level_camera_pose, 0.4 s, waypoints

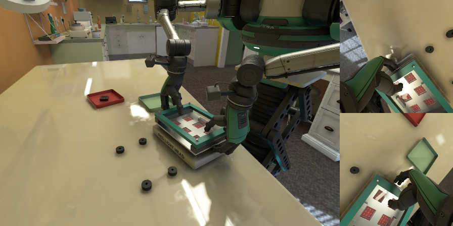R 19 317 593, 29 86 -42, -50 51 70, 55, tips 15 12 125, 23 81 126, 7 82 125, -10 40 66, -22 39 59. L 122 316 443, -40 68 61, -39 -73 56, 38, tips 15 -22 124, 24 -75 126, 6 -76 125, -10 -42 57, -22 -41 52. Base. Camera 380, 0 47 88, 100 -1 0
R505579398529586458450551570055t500500500i500500500m500500500r500500500l500500500 L531579361460568561461427556038t500500500i500500500m500500500r500500500l500500500 B500500500

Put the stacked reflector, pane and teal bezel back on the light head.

R505579398529586458450551570053t500502500 L531578361461570560460429558059t500510500i499493499m500484500r500501506l500501505
